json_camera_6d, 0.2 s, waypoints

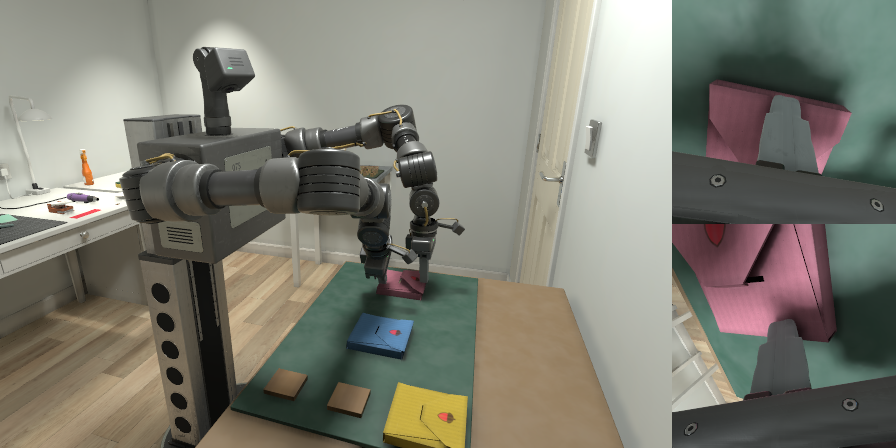R 123 144 1071, 18 68 72, -28 73 -62, 0. L 231 139 1062, 7 95 30, -33 30 -89, 0. Base. Camera 521, -1 -95 -32
{"right": {"position": [0.123, 0.144, 1.071], "rotation": [0.945, 0.089, -0.316, -0.277, 0.732, -0.623], "gripper": 0.000}, "left": {"position": [0.231, 0.139, 1.062], "rotation": [0.942, 0.037, -0.335, -0.330, 0.303, -0.894], "gripper": 0.000}, "base": [0.000, 0.000, 0.000]}

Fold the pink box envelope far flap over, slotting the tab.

{"right": {"position": [0.124, 0.152, 1.073], "rotation": [0.944, 0.092, -0.316, -0.282, 0.724, -0.630], "gripper": 0.000}, "left": {"position": [0.233, 0.142, 1.063], "rotation": [0.942, 0.040, -0.334, -0.330, 0.302, -0.894], "gripper": 0.000}, "base": [0.000, 0.000, 0.000]}
